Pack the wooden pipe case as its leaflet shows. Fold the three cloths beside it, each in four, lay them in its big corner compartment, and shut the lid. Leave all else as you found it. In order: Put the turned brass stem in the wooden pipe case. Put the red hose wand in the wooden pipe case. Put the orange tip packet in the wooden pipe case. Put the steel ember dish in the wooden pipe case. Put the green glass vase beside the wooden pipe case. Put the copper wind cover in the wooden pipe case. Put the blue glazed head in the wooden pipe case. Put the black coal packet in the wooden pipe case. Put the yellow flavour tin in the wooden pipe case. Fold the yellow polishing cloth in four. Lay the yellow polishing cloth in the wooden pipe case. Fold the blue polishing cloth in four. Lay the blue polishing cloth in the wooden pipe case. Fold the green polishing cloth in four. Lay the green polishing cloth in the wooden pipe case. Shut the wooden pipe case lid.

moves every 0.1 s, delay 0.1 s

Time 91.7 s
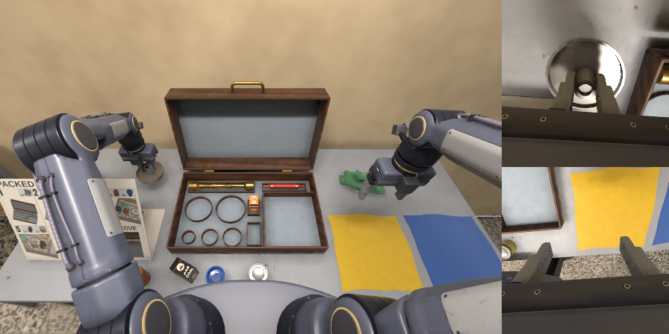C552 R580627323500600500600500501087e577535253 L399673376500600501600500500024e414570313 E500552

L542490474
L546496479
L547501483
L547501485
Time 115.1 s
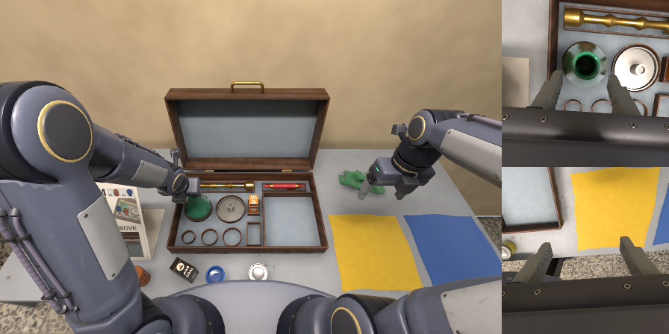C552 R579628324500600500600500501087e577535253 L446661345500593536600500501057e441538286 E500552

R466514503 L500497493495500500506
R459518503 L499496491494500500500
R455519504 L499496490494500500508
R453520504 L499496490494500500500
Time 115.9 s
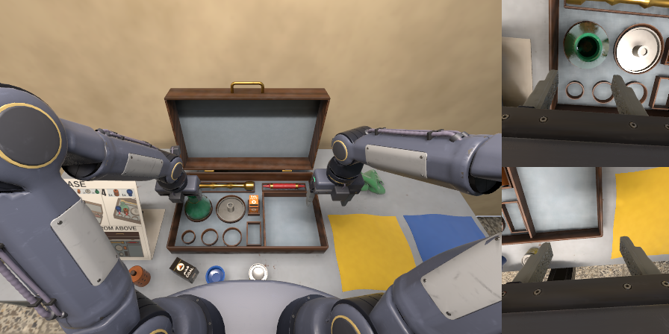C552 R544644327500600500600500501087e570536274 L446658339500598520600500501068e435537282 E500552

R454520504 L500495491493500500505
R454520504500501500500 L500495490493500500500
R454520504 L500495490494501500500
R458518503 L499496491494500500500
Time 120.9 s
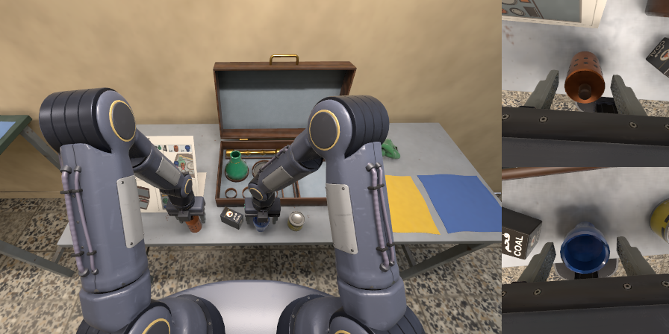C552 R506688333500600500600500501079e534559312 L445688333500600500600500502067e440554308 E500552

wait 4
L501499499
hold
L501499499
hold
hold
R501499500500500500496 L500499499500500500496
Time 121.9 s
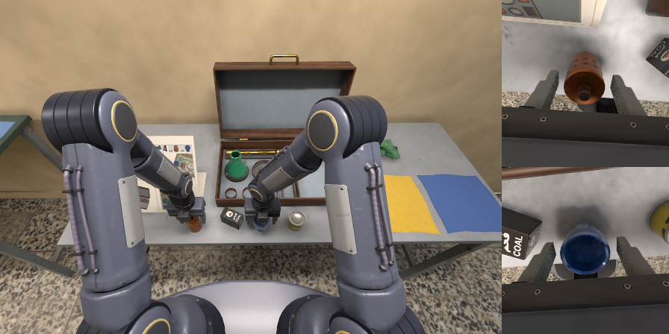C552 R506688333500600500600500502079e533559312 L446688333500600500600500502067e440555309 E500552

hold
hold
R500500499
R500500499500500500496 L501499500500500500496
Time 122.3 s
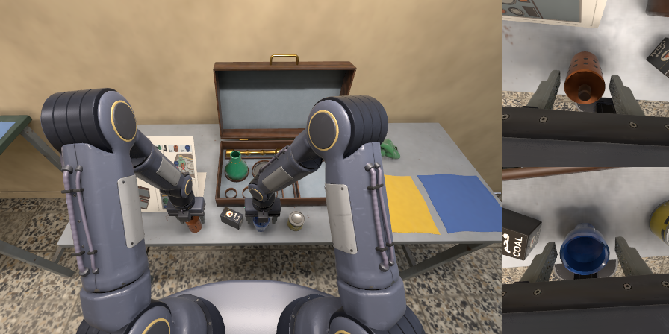C552 R506688333500600500600500502075e533559313 L445688333500600500600500502063e440555309 E500552

hold
R500499499500500501496 L501500499500500500496
hold
R501499499500500500496 L500499499500500500496
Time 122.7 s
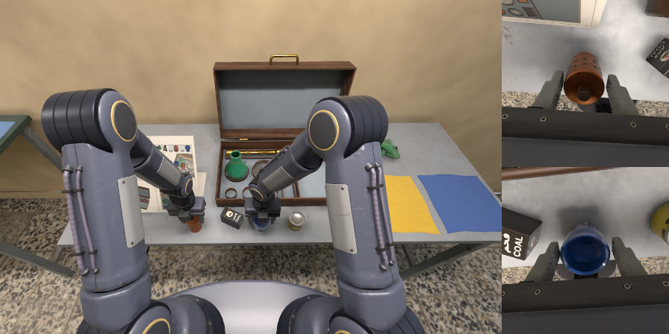C552 R506688333500600500600500502067e533559313 L446688333500600500600500502055e440555309 E500552

hold
R500500499500500500496 L500499499501500500496
R500500499
R500500499500500500496 L501500499500500500496
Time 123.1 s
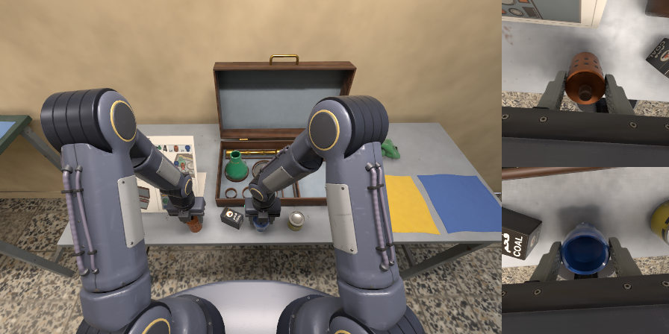C552 R506688333500600500600500502059e534559313 L446688333500600500600500502048e440555309 E500552

hold
hold
hold
R501499499500500500496 L500500499500500500506
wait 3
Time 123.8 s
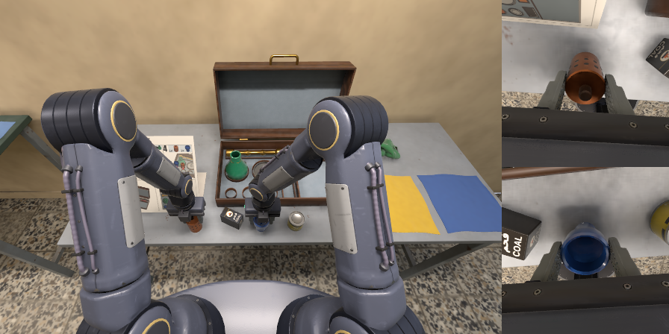C552 R506688333500600500600500502057e534559313 L446688333500600500600500502047e440555309 E500552

R500491500 L499496499
R499482500 L498493498
R498470500501500500500 L497488497
R498463501 L497485496
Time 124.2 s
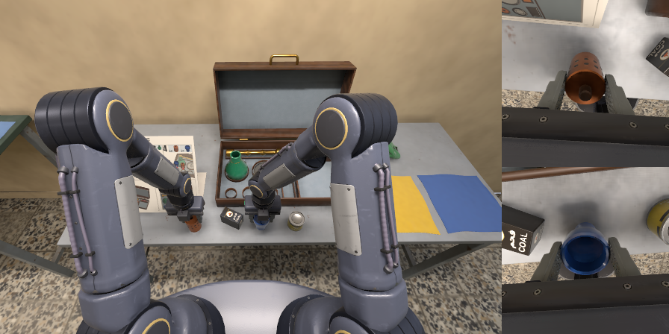C552 R506684333500600500600500502057e535557311 L445686333500600500600500502047e439554308 E500552

R493458508 L495481497
R487459516 L494480496
R478471526 L493480496
R472487533 L492481496
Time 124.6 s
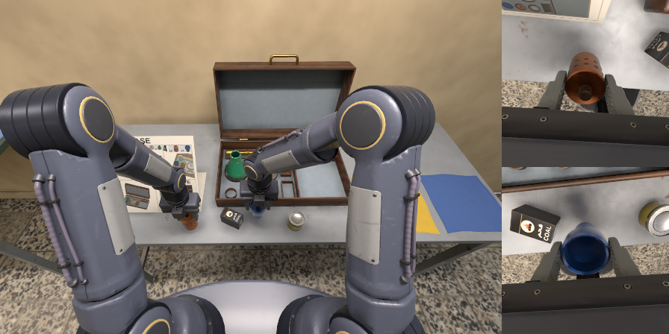C552 R502668338500600500600500502057e540550305 L443679332500600500600500502047e437549302 E500552

R468496538 L490481496
R467499538 L489482495
R468500537 L488483494
R469501536e481529520 L488484494
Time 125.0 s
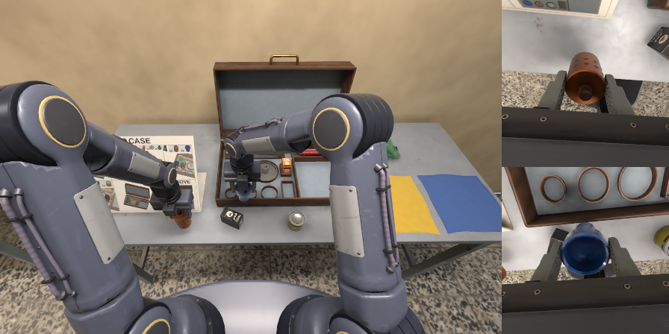C552 R488666353500600500600500502057e534557310 L439672330500600500600500501047e433544294 E500552

R473508532 L489485494
R480516525501501501500 L490487495
R488522515 L492489495
R494522507 L494491496
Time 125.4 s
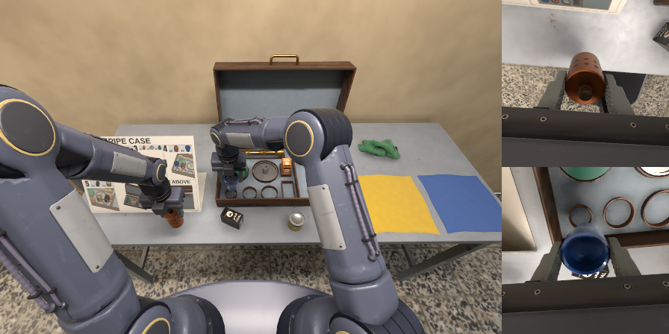C552 R478671365500600500600500501057e526569318 L434666328500600500600500502047e430541287 E500552

R498519502 L496493497
R500513501 L497495498
R500507500
L500498499
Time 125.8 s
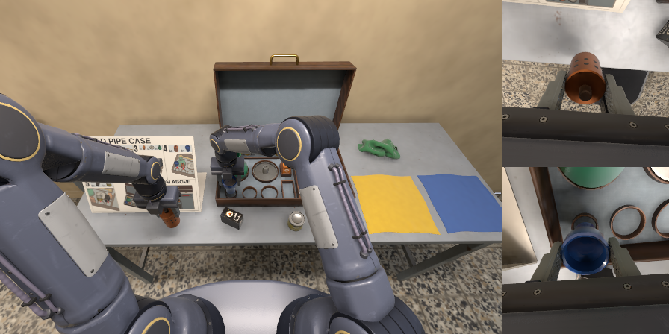C552 R477678367500600500600500501057e523575321 L432664327500600500600500502047e428540284 E500552

hold
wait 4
L502499499
hold
hold
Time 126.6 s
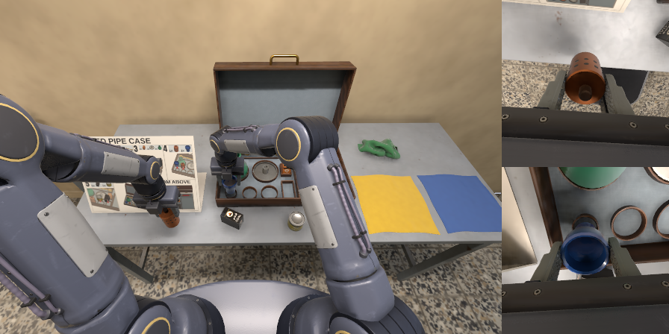C552 R476679367500600500600500501057e523575321 L432664327500600500600500502047e428539284 E500552

hold
R501503499
R502507499500499500500
R502508499
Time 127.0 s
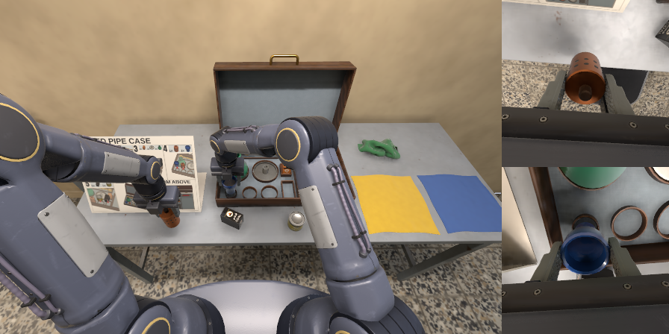C552 R476680367500600500600500501057e522576321 L432664327500600500600500502047e428539284 E500552

R501506499
R501503499500500500500
hold
hold
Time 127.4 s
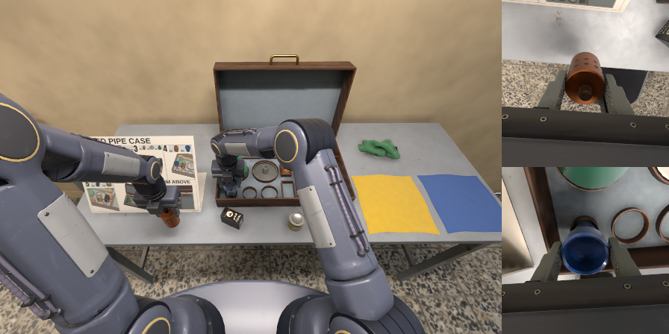C552 R477682367500600500600500502057e522577321 L432664327500600500600500502047e428539284 E500552

hold
R500499499
R500500499
R500502499
R501503499
R501504499
R501504498
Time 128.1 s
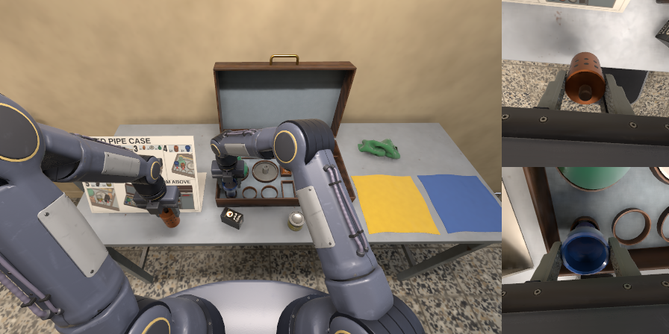C552 R477683367500600500600500502057e522578322 L432664327500600500600500502047e428539284 E500552

R501504498
R501505499
R500505499
R500504499
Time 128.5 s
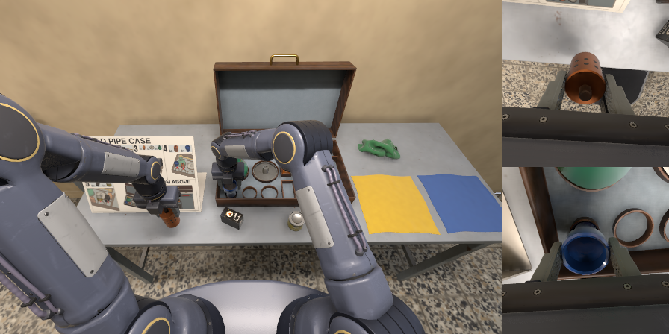C552 R477685367500600500600500502057e521579322 L432664327500600500600500502047e428539284 E500552

R501503499
R501499499
hold
hold
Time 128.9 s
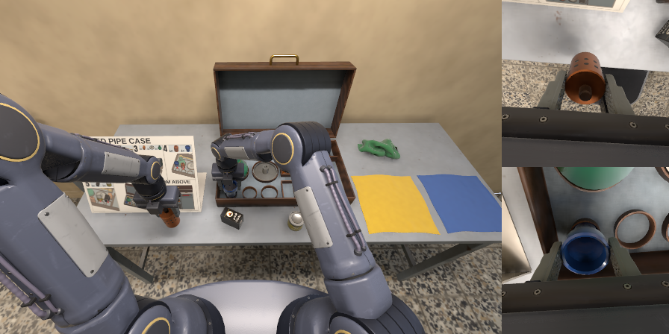C552 R476686367500600500600500502057e521580323 L432664327500600500600500502047e428540284 E500552

hold
hold
hold
R501499499500500500510
R501499499500500500508
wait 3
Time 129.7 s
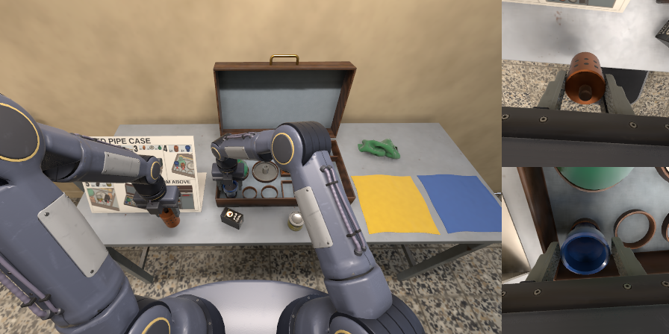C552 R476686367500600500600500502065e521580322 L432664327500600500600500502047e428539284 E500552

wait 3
R501492499
R501484499
R501477499
R501476499
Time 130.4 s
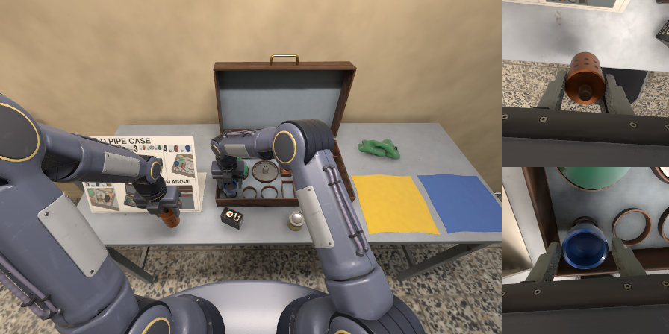C552 R477682367500600500600500502065e522578322 L432664327500600500600500502047e428539284 E500552

R501479499500501500500
R501485499
R501492499
hold
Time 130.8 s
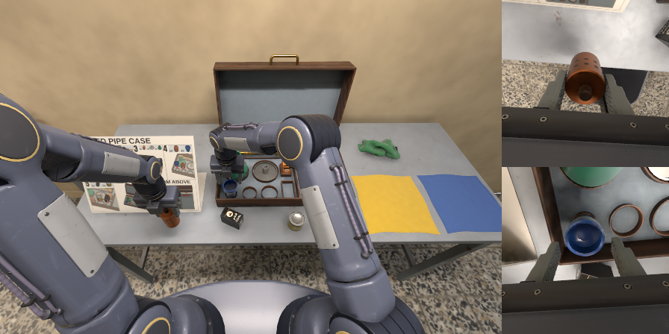C552 R477675367500600500600500501065e523573320 L432664327500600500600500502047e428539284 E500552

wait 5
R501500500
hold
hold
hold
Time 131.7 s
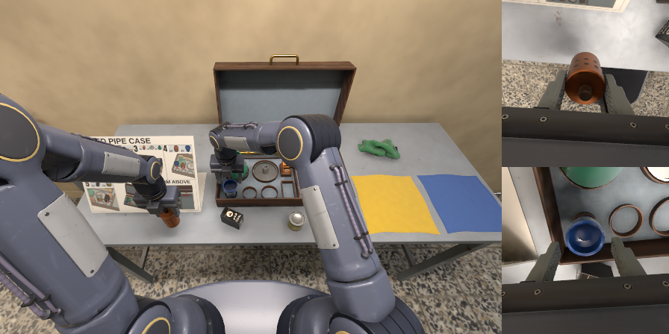C552 R477675367500600500600500501065e523574320 L432664327500600500600500502047e428539284 E500552

R507493496 L504499502
R514487493 L508499504
R524481490 L514499507
R532480486500501500503 L518499508
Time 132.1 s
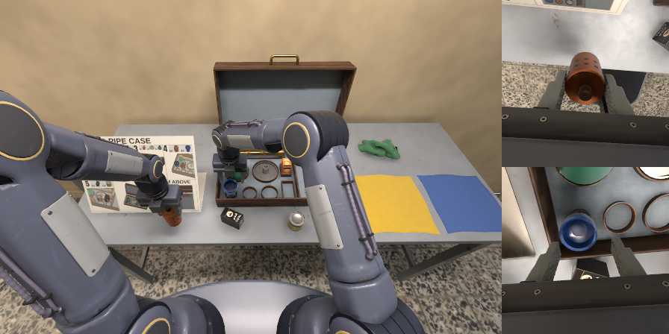C552 R480672365500600500600500501065e525571319 L434664328500600500600500502047e429540285 E500552

R541483482500503500500 L522499510
R546490478500506500505 L524498510
R548496477499508500500 L524499510
R549499476499509500504 L524499511
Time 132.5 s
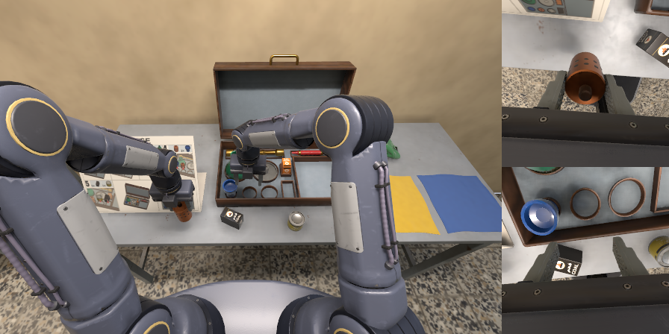C552 R497667358500600500600500495070e536559313 L442664333500600500600500502047e433541288 E500552

R549500477500509499500 L524499511
R549500477500508499500 L524499511
R549500477500508500500 L524499510
R548501477500509500504 L523499510
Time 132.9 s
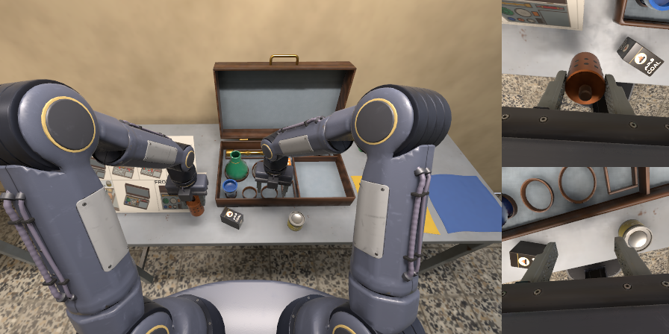C552 R520667348500600500598500482073e551550305 L453664339500600500600500502047e440542293 E500552

R543500479500508500500 L521499509
R537500481499507500500 L518500508
R532500484499506500500 L516499507
R526500486500505499500 L513499505
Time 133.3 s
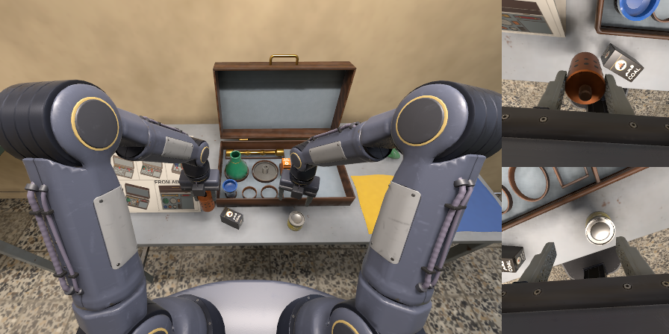C552 R534667341499600500596500472077e557547300 L460664342500600500600500502047e443544296 E500552

R520500490500503499500 L509499504
R513499493500502500503 L506499502
R507500496
hold
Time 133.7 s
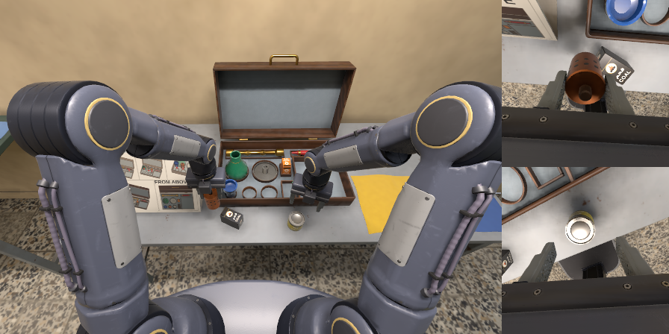C552 R541667338500600500595500468077e562545297 L464664344500600500600500502047e446544297 E500552

R500499499
hold
R500499499
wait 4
R499499499 L499500499
hold
hold
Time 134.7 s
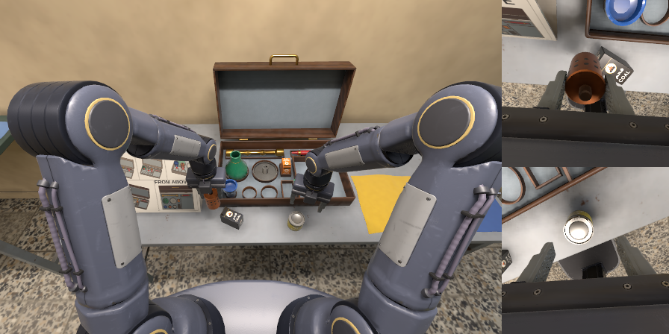C552 R542667338500600500595500468080e562545297 L464664344500600500600500502047e446544297 E500552

hold
L506499504
L513499509
L523500515
L529500520
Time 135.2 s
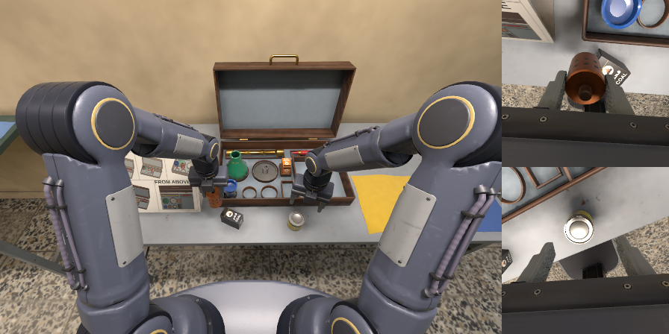C552 R542667338500600500595500468080e562545297 L466664346500600500600500502047e447545298 E500552

L535500525
L537501527
L539502527
L538504526
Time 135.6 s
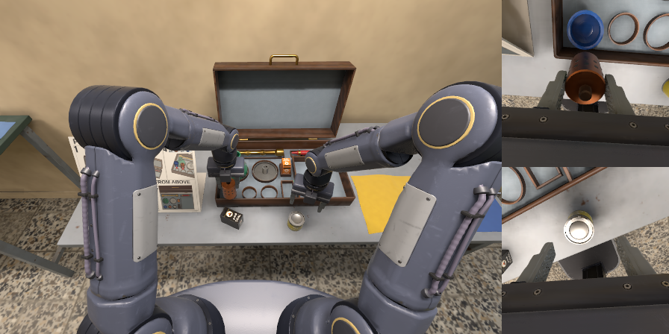C552 R542667338500600500595500468080e562545297 L479664356500600500600500502047e456551305 E500552

L531512522
L523519517
L513523509
L506522504
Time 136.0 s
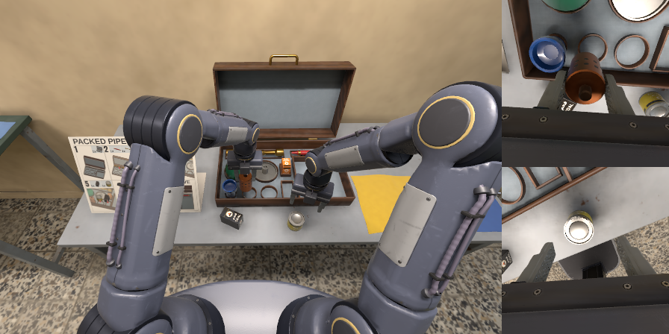C552 R541667338500600500595500468080e562545296 L492669366500600500600500502047e465560312 E500552

L502518501
L501513501
L500507500
hold
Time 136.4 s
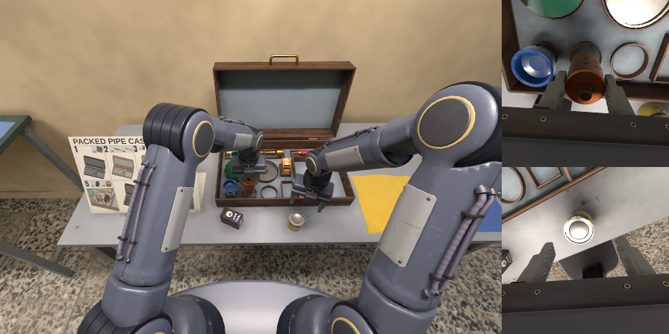C552 R542667338500600500595500468080e562545296 L494677367500600500600500502047e467566315 E500552

hold
hold
L500503499
L500508499
L500510500
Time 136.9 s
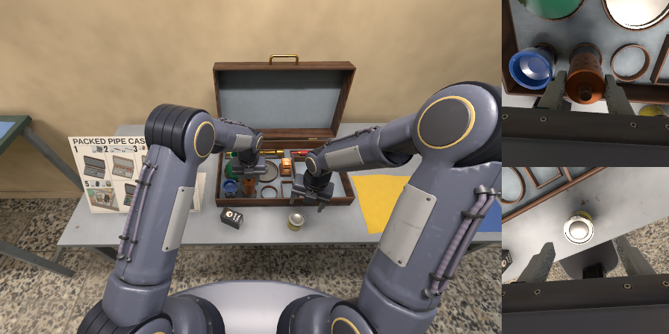C552 R542667338500600500595500468080e562545297 L494678367500600500600500502047e468566316 E500552

L500507500
L499503499
hold
L499499499
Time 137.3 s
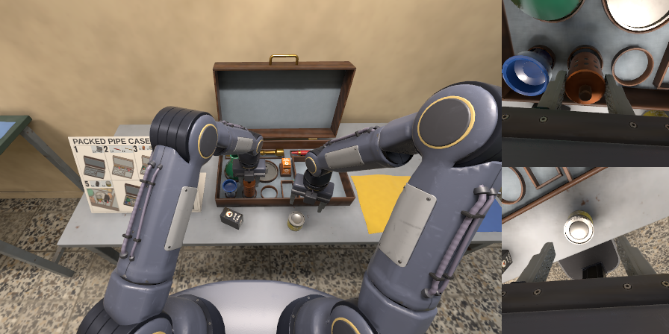C552 R542667338500600500595500468080e562545296 L494682367500600500600500502047e468569317 E500552

hold
hold
L500500499
L500501499
L500502499
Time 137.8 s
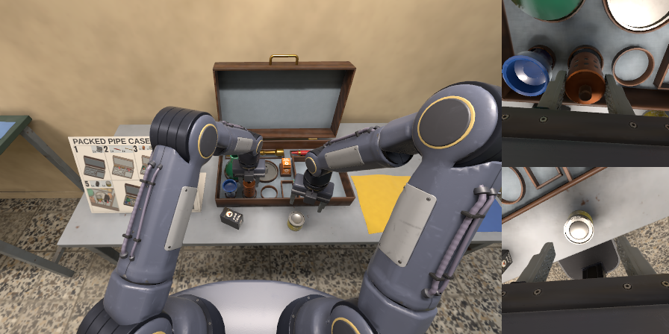C552 R542667338500600500595500468080e562545296 L494682367500600500600500502047e468569317 E500552

L499503499
L499504499
L499504499
L500504499
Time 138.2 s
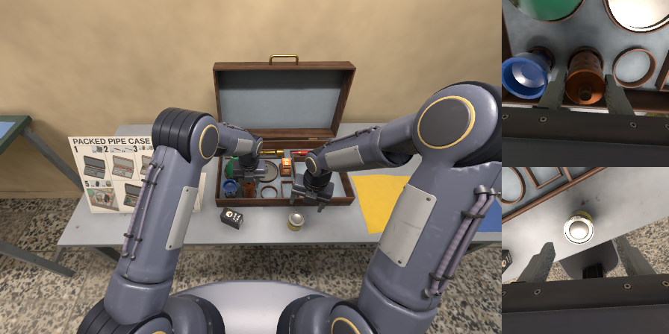C552 R542667338500600500595500468080e562545296 L494684367500600500600500502047e469570317 E500552

L500504499
L500504499500499500500
L499504500
L499503499
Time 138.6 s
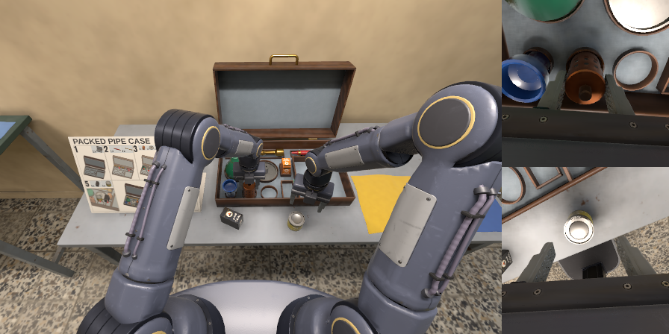C552 R542667338500600500595500468080e562545296 L495686368500600500600500502047e469571318 E500552

L499503499
L499499499
hold
L500499499
hold
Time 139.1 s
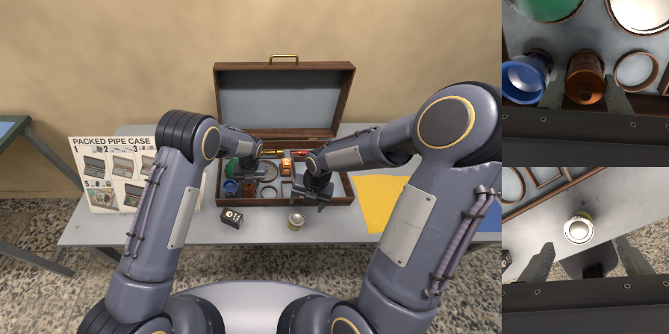C552 R542667338500600500595500468080e562545297 L494686368500600500600500502047e469571318 E500552

hold
hold
L499499499500500500510
L499499499500500500506
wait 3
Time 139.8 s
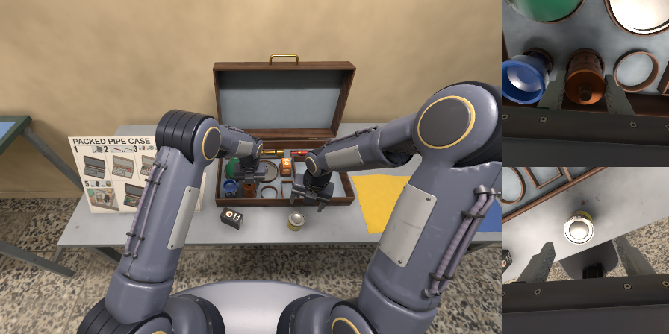C552 R542667338500600500595500468080e562545296 L495686368500600500600500502056e469571318 E500552

hold
hold
hold
L500491499
L500483499
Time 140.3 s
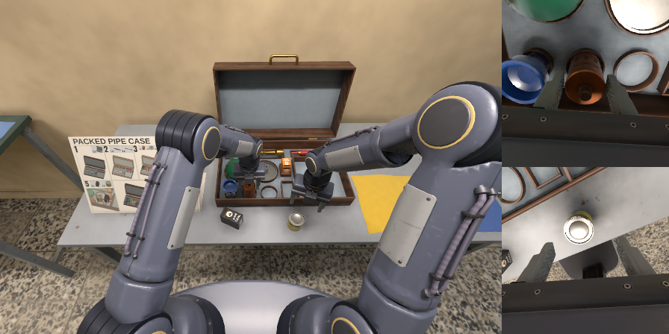C552 R542667338500600500595500468080e562545296 L494686368500600500600500502053e469571318 E500552

L499476498
L499475498501501500500
L499479499
L500484499
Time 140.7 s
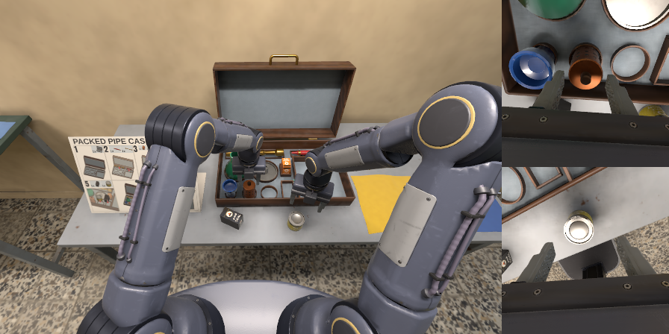C552 R542667338500600500595500468080e562545297 L494676367500600501600500502053e467565315 E500552

L499491499
hold
hold
hold
R499500499 L498497497500497500500
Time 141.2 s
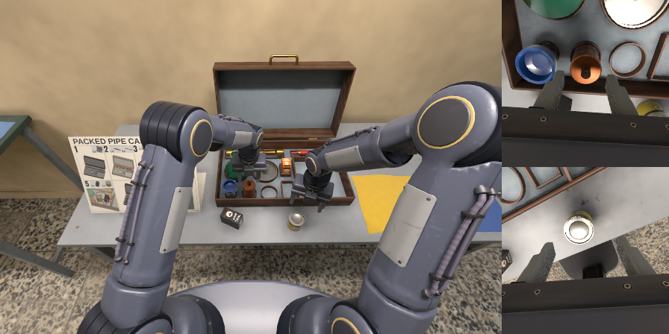C552 R542667338500600500595500468080e562545297 L494674367500600501600500502053e467564314 E500552

R499501499 L496493495500494500500
R499503498 L493489492500490500500
R498504498 L491487490499487500500
R498505498 L490489487499484500500
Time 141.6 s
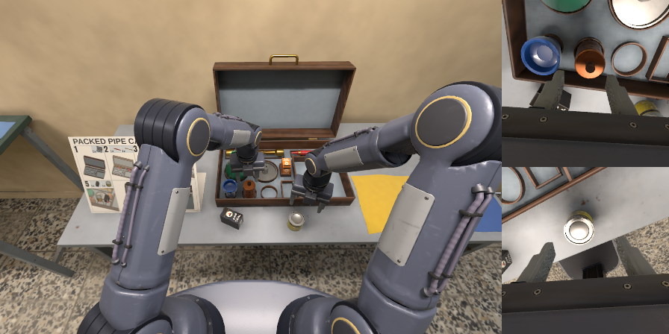C552 R541668338500600500595500468080e561545297 L493671365500600500599500512053e467561312 E500552

R498506499 L490492486500483499500
R498506499 L490495484500482500500
R498506499 L490498483500482500503
R498505498 L491501483500482500500
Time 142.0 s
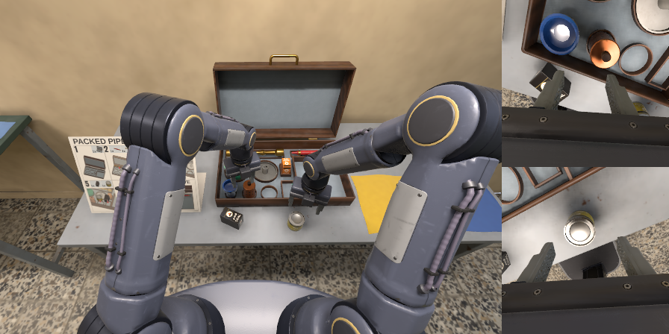C552 R541671338500600500595500468080e560546299 L489668360500600500593500536053e466556308 E500552

R498506498 L491503483500482500500
R498506498 L491504483500482500500
R498506499 L491505482500482500500
R497505499 L491506482500482500500
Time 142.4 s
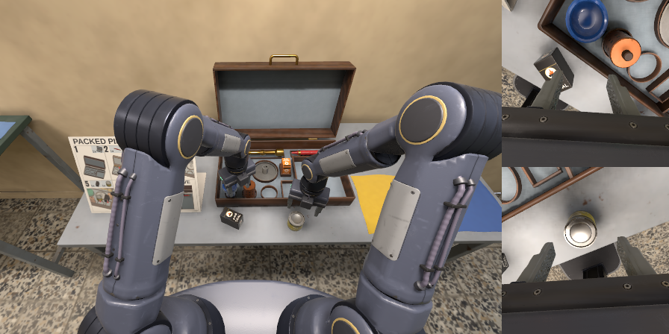C552 R540674337500600500595500468080e559548302 L485670352500600500579500561056e467552303 E500552

R498505498 L491506482500482500503
R498506498 L492506483500483500500
R498506498 L492505483500483500500
R498505499501501500500 L493505484500484500500
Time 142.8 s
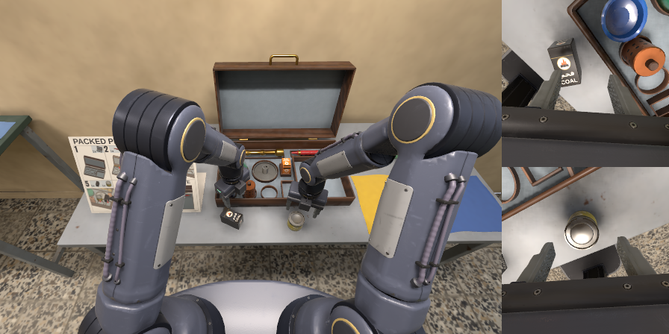C552 R539676337500600500595500468080e558549303 L482672346500600500564500577059e468551301 E500552

R499504499 L493504485500486500500
R499503498 L494504488500488500500
R499503499 L495503490500490500500
R499502499 L497502493500493500500
